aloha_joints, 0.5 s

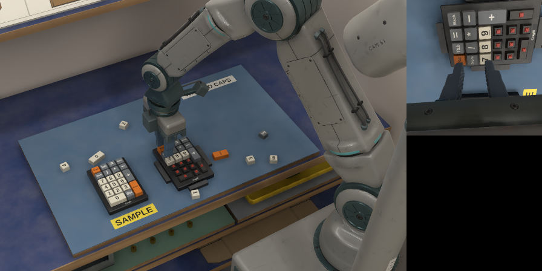R joints -23 31 0 112 0 36 -66, 491 187 71, 1 0 -100, -100 1 -1, 28. Torso joints 516. Camera -366 642 1104, 58 -38 -72, -52 -85 3
[-0.408, 0.544, 0.002, 1.958, -0.005, 0.634, -1.147, 0.25, 0.516]

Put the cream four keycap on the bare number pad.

[-0.550, 0.780, 0.035, 1.492, -0.030, 0.858, -1.025, 0.25, 0.516]
